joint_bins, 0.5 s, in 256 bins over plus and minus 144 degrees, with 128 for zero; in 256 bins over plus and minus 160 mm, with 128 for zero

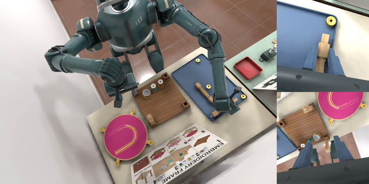R joints 125 19 -98 69 -60 105 -128, 489 -93 347, 0 0 -100, 0 -100 0, 48. L joints 94 23 -128 44 -88 88 -55, 590 397 38, -15 53 -84, 96 28 0, 23. Torso joints 324. Base. Camera 785 -4 982, -42 -6 -91, 27 95 -18

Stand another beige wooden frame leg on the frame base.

128 128 128 128 128 128 128 112 139 144 133 158 130 123 126 0 128 128 128 128
